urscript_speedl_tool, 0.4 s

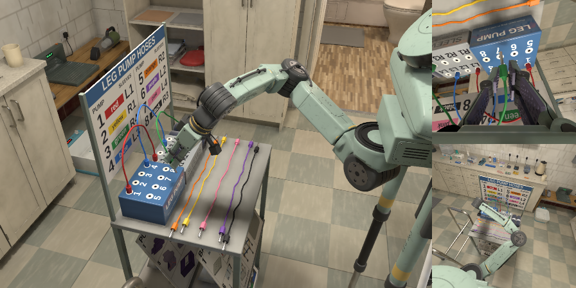R -122 676 824, -51 85 15, -45 -11 -89, 16. Camera 858, 0 60 80, 100 1 0

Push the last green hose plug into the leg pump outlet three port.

speedl(in_tool([-0.089, 0.013, 0.122, 0.16, -0.44, -0.16]), a=5)
rq_move(241)
